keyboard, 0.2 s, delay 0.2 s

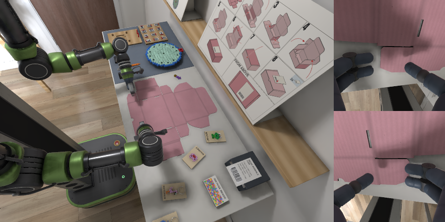R -72 700 273, -7 97 22, 32 23 -92, 48, tips 0 -33 130, 12 31 131, -12 32 131. L -168 700 549, 8 97 -21, 32 -22 -92, 47, tips 0 32 130, 12 -32 130, -12 -32 130. Base. Camera 723, 3 85 53, 100 -3 0

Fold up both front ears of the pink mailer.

R> f2 s1 k1 x1 L> a1 f1 s2 x1
